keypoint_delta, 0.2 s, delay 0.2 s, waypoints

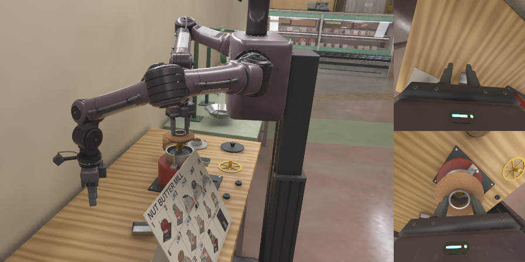R -51 540 1343, 0 100 0, 87 0 49, 49. L -300 606 931, 0 100 0, -19 0 98, 30. Base. Camera 780, 1 37 93, 100 -3 0

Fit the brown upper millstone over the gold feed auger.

R500507500509500505492500495 L500500500500501499499501499 B499500500
